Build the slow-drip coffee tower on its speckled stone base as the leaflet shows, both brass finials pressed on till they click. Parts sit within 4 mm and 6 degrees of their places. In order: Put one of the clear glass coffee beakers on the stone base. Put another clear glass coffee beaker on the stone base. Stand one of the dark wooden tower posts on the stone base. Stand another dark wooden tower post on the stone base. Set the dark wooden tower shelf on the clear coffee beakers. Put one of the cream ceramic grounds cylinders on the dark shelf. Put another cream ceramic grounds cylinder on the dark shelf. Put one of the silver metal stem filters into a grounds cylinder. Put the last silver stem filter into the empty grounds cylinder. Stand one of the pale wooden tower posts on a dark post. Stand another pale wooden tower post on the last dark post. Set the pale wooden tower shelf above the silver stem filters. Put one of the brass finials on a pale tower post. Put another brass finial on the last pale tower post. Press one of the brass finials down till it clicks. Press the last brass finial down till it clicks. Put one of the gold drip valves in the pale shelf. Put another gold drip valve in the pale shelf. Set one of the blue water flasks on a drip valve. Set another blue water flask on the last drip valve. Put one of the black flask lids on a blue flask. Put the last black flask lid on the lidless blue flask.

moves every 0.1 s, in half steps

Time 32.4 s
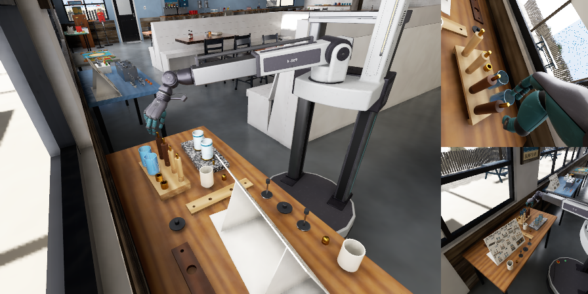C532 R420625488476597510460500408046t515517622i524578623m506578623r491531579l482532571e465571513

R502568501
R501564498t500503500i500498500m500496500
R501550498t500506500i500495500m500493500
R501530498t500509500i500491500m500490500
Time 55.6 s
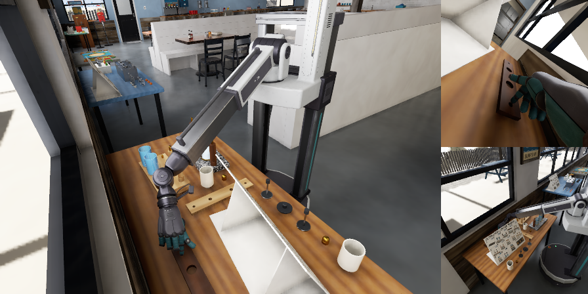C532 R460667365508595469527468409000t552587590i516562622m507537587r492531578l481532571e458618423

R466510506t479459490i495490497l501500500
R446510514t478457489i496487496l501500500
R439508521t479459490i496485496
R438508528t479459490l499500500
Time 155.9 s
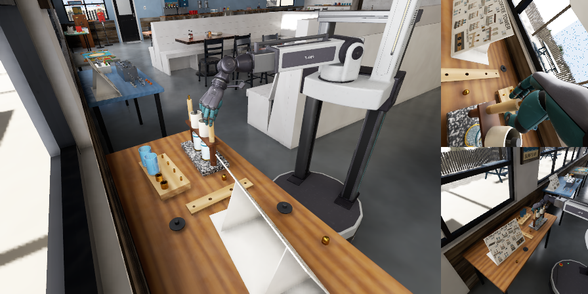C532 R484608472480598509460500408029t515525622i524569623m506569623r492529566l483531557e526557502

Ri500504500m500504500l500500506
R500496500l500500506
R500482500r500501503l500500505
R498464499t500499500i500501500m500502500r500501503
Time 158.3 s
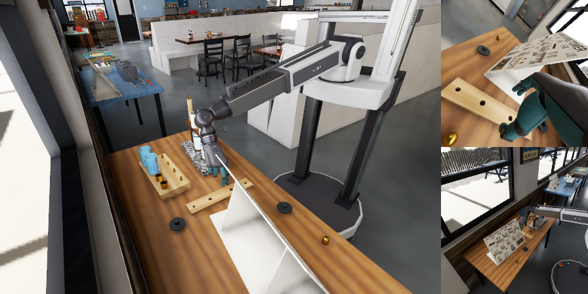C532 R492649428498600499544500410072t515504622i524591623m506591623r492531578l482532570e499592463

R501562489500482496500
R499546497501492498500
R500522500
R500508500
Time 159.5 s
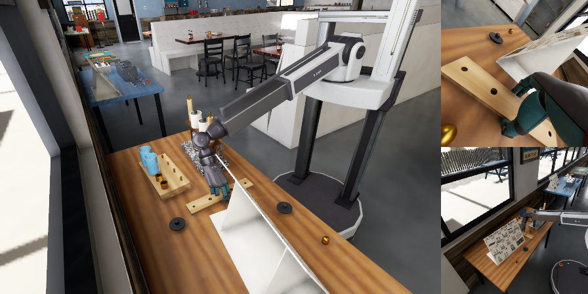C532 R492668426500600500552500415055t515511622i524583623m506581623r492531578l482532570e495609460

Rt500502500i500497500m500499500
Rt501503500i500495500m500497499r500500499l501500500
Rt501511499i499492500m500492499r500499496l501499497
Rt502519497i499488500m500489498l502499496
Rm500491498r500499496
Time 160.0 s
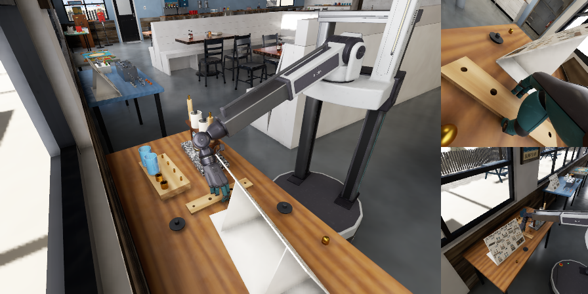C532 R492668426500600500552500415051t515513622i524579623m506579623r492530575l483531567e495609460

Rt502523495i499486498m500488497r500499496l502500496
Ri499486498r500499496l501499496
Rt502523495r500499496l501499496
R500498500t502522496m499488498r500499496l501499496
R500484500r500499496l501500497
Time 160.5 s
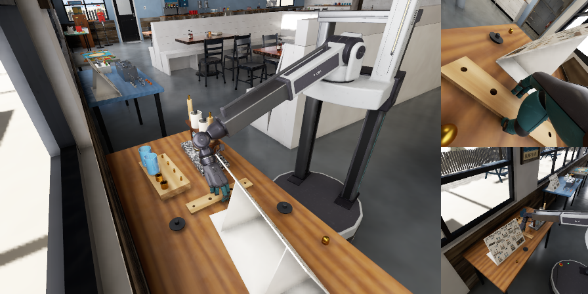C532 R492668426500600500552500415050t515513622i524579623m507579623r492529570l483530561e495609460

R500464500500504500500t502523495r500499496
R500434500500516500500r500499496l500501498
R499410502500528500500
R492398503500536500500
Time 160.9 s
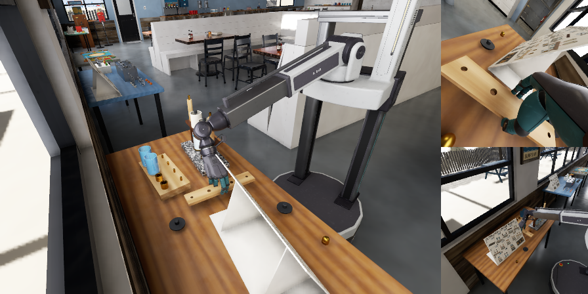C532 R492658426500600500545500411050t515513622i524578623m506579623r492528567l483530558e498597462

R485396508500538500500r500500497l500500499
R468402516500536500500
R453412524498536499500
R435426533498536499500
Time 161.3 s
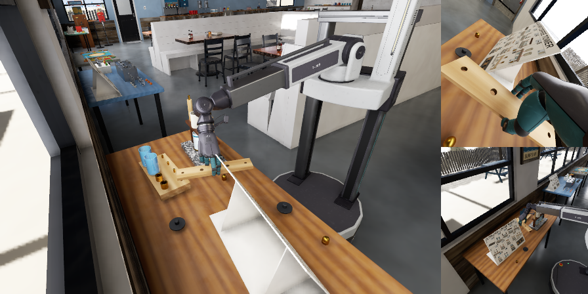C532 R486634430500600500516500401050t515513622i524578623m506579623r492528565l483531557e500579468

R425434539500536500500
R422440542502536501500
R422442542500536500500
R427440549500538500500
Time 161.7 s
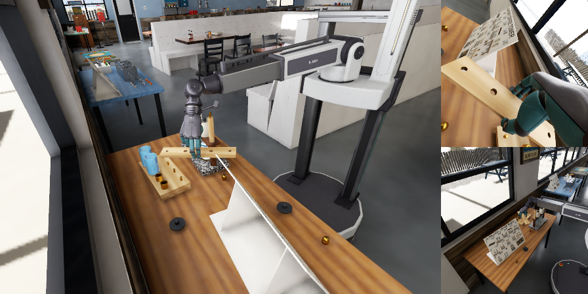C532 R469620439500600500489500401050t515513622i524578623m506579623r492528565l483531556e492568477

R436440558502538501500
R450436567501536503500
R464436574499536502500
R480436582500536500500
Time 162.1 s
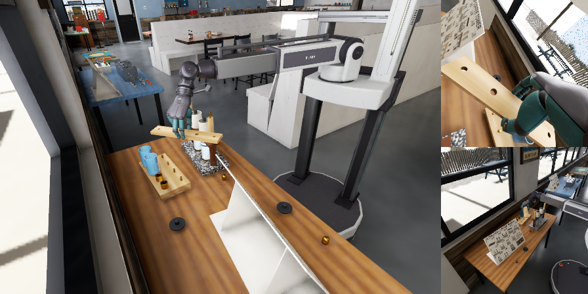C532 R458607453500600500462500408050t515513622i524578623m506579623r492528565l483531556e489556488

R494438586502536501500
R507442586502536501500
R517446588502536501500
R524448587502536501500
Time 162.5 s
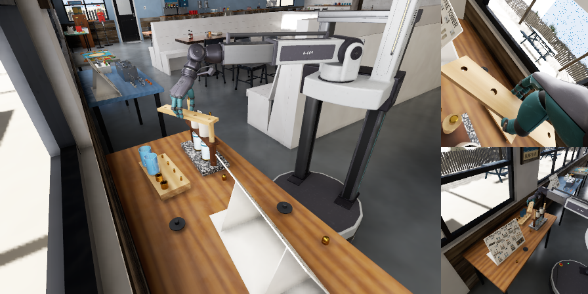C532 R459594472500600500439500421050t515513622i524578623m506579623r492528565l483531556e498545502

R529450587501536498500t501523495r500501498
R530452590501538498500
R531462588503536499500
R526492575502532501500
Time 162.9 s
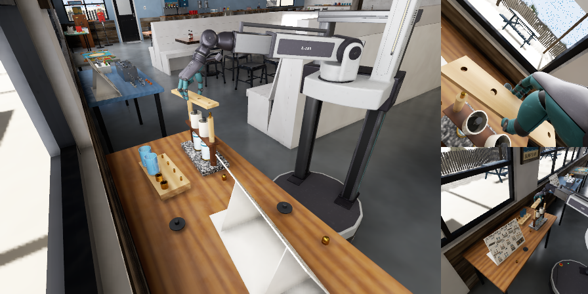C532 R466584491500600500419500441050t515513622i524578623m506579623r493528564l483531556e511537515

R519524556502528501500
R511538532503520499500
R504538511
R500524500501502498500
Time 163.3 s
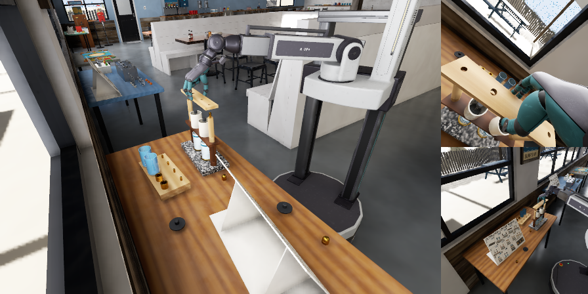C532 R469590499500600500412500453050t515513622i524578623m506579623r493528564l483531556e516542519

hold
hold
R499500497
hold
hold
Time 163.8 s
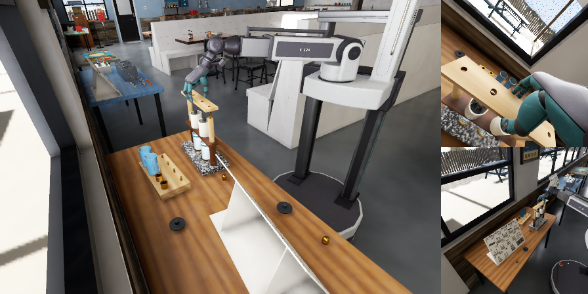C532 R469592499500600500411501454050t515513622i524578623m506579623r493528564l483531556e516543519

R499500497
hold
R499500497
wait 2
R501502498502500501500
R502504496504500502500
R500506496
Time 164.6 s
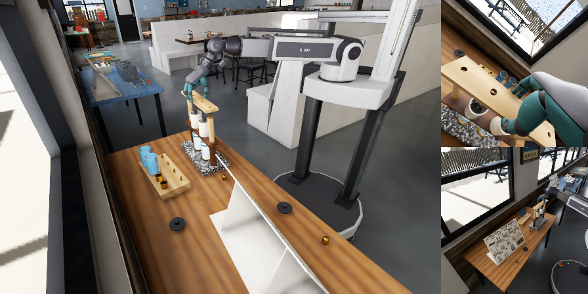C532 R469592499500600502411501453050t515513622i524578623m506579623r493528564l483531556e517544518

R499506497
R498508499
R498512499
R498516499
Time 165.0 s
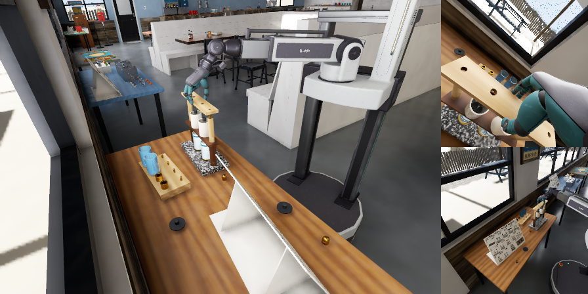C532 R469594499500600502411501453050t515513622i524578623m506579623r493528564l483531556e517545518

R501516498
R501510498
hold
hold
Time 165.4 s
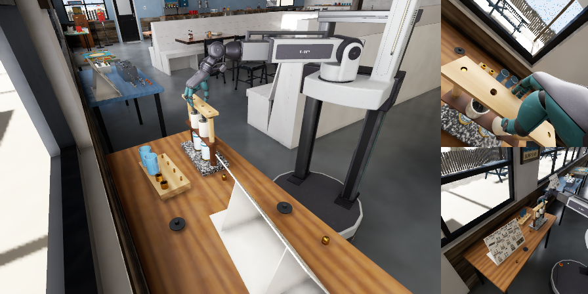C532 R469597499500600502411501454050t515513622i524578623m506579623r493528564l483531556e517547518

R498514499t501518496i499490499m500491498
R500526500t500506499i500497500m500497499r500500499
R500520500t500499500i500501500m500501500r500500501
Rr499500500
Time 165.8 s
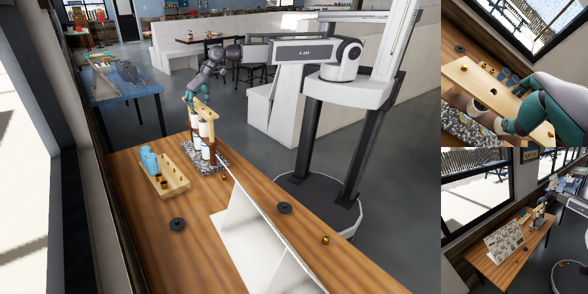C532 R469600499500600502411501454052t515512622i524580623m506580623r493528564l483531556e517550518

Rt500499500r500500499
Rt500499500i500501500m500501500r500500499
Rt500497500i500503500m500503500
Rt500494499i500508500m500508500r500500503l500500503
R499500497t500492499i500509500m500510500r499501506l500500505
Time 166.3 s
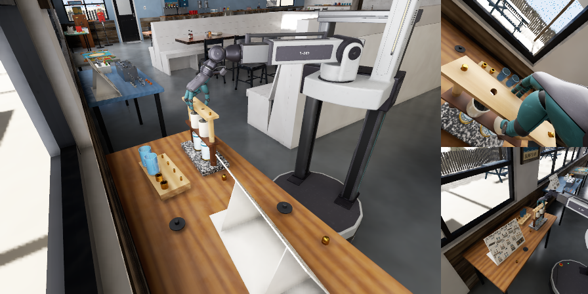C532 R469600499500600502411501454060t515508622i524584623m506584623r493528565l483531557e517550518

Rt500495500i500507500l500501510
Rt500498500r499502509l500501506
R498490499t500504500i500494500m500494500r499502509l500502509
R498474499t500508500i500490500m500490500
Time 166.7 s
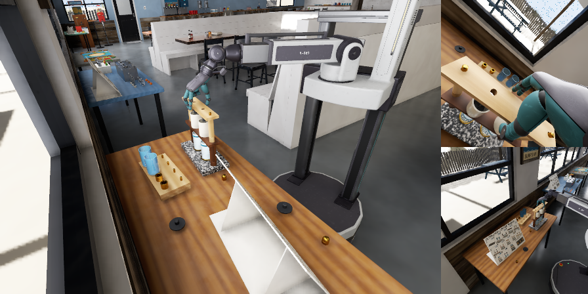C532 R469599499500600502411501453070t515504622i524589623m506590623r492530575l482531566e517550518

R503450493t500511500i500488500m500488500r500501503l500501505
R509424482t500510500i500489500m500489500
R522430459500504500500t500507500i500494500m500495500
R538464432501508498500t500505500i500496500m500496500
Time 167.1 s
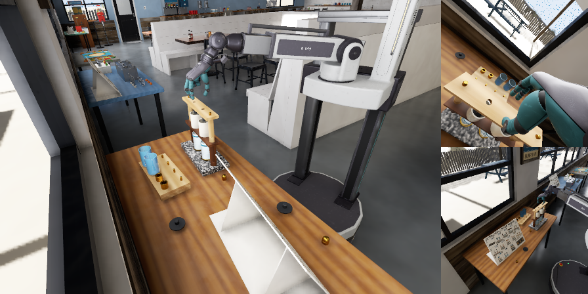C532 R471586495499600502411500455045t515516622i524575623m506576623r491531579l482532570e519539514

R549500413501510498500i499500500m500499500
R551522409500512500500t501500499i499496500m500495499r500500498l500500499
R553532410500514500500t500497500i500499500m500499500r500500499l500500501
R553536410500514500500t500501500l500500501
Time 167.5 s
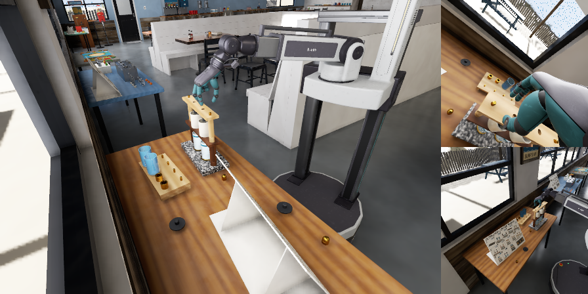C532 R482589476500600502407501463040t515517622i523573623m506573623r491531578l482532570e530541497

R551538409500514500500t500503500
R551536409500516500500t500505499i500498500m500498499
R551536409498516499500t501512498i499494499m500494498r500499496l501500497
R551536409498514499500t500500501i500501500m500501500r500500499l500501500
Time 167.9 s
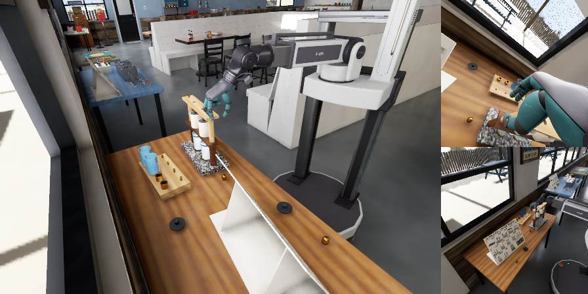C532 R493597457500600502403501474034t515523621i523571623m506572622r492531578l482532570e540548479

R553536410498514499500t500498501
R554536413500516500500r500500501
R557536414500516500500
R559536415498514499500
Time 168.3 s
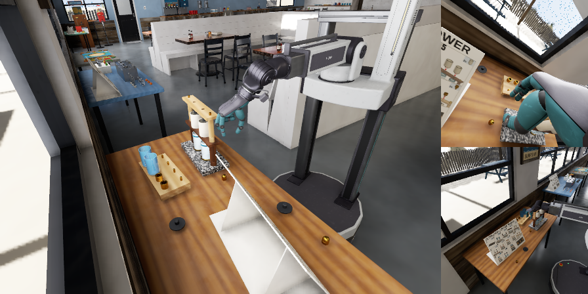C532 R505605437500600502401500485038t515521622i524574623m506574623r492531578l481533570e550554461

R562536419498514499500l501500501
R563536421498514499500
R566536423500514500500
R570538425501516498500
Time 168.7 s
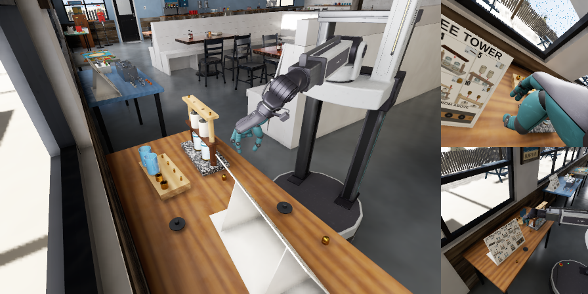C532 R519612420500600502400500496038t515521622i524574623m506574623r492531578l482533570e562561444

R573536429499516497500
R574536429498514499500
R575536432500514500500
R576538435501514498500
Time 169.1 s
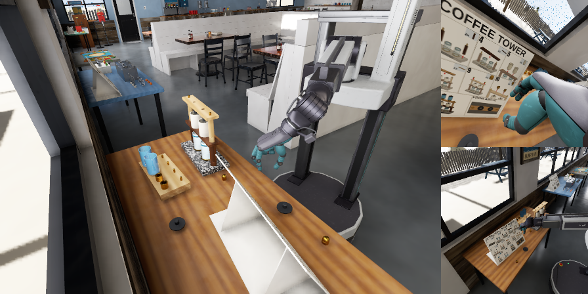C532 R535620405500600502400500508038t515521622i524574623m506574623r492531578l482532570e575567427

R578536436499514497500
R578536436498516499500
R578536436498516499500
R577536433499514497500
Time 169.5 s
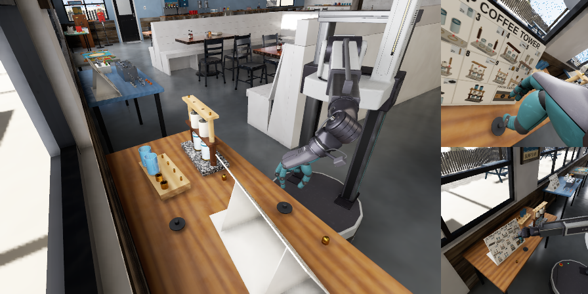C532 R552628391500600501402500520038t515521622i524574623m506574623r492531578l482532570e588574412

R576536435501514498500
R578538436501514498500
R574546440498514499500
R565560445498514499500
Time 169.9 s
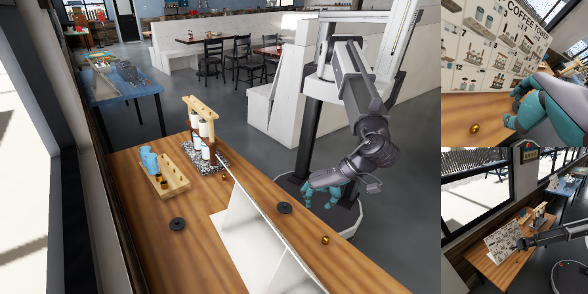C532 R567636378500600501404500529038t515521622i524574623m506574623r492531578l482532570e601582395

R550572457501514498500
R531578473501514498500
R514572489498510499500
R504556497498506499500
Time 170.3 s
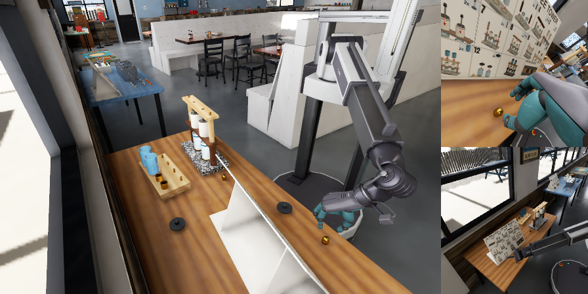C532 R576653370500600501408499539038t515521622i524574623m506574623r492531578l482532570e607596386

R498534499
R498516499
hold
hold
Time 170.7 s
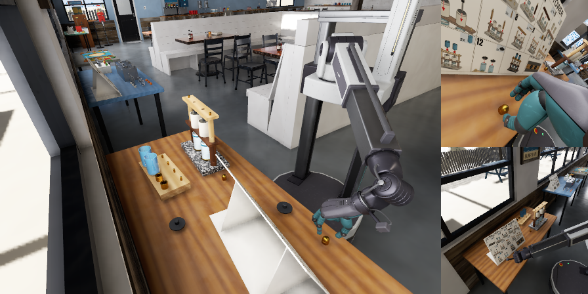C532 R577658370500600501408500540038t515521622i524574623m506574623r492531578l482532570e607600385

R497498501
hold
hold
R496498503
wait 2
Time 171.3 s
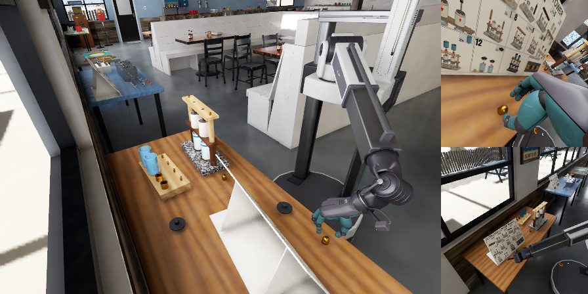C532 R576657370500600501408500540038t515521622i524574623m506574623r492531578l482532570e607599386

hold
R500522500
R500544500t500502500i500499500m500498500
R500548500t500506500i500496500m500495500
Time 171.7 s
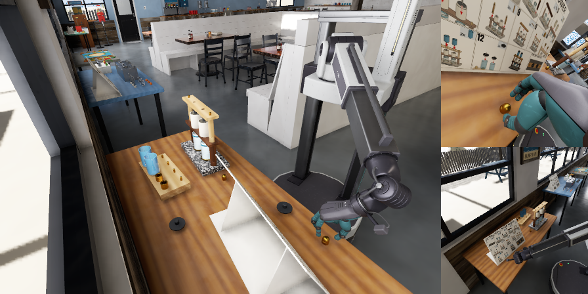C532 R576662370500600501408500540038t515521622i524574623m506574623r492531578l482532570e607604385

R500538500t500509500i500492500m500492500
R498520499t500511500i500490500m500490500
R497506501t500502500i500499500m500499500
Rt500507498i500497499m500496499r500499498l501499498
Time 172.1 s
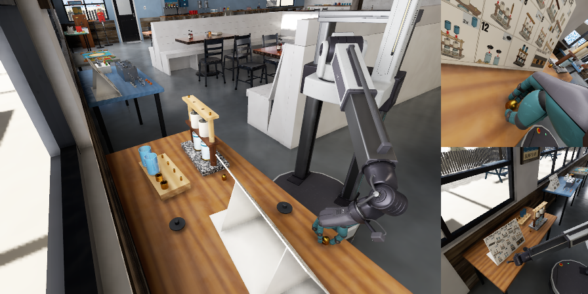C532 R577667370500600501408500540019t515531622i524565623m506565623r492531578l482532570e607608385

Rt500501500i500497500m500497500r499500500l500500501
Rt499500500i500499500m500499500l500500501
Rt500504498i500498499m500498499r500500499l501500500
Rt501510497i499495499m500496498r501499496l502499496
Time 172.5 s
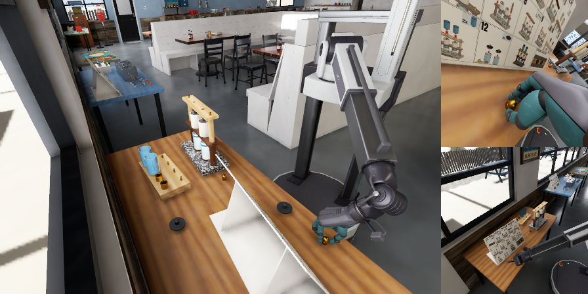C532 R577667370500600501408500540018t515532622i524564623m506564623r491531578l482532570e607608385

Rt501506498i499497499m500498499
Rm500498499r500499496l502499496
Rt501506498i499496499m500497499r500499496l502499496
Rr500499496l501499496
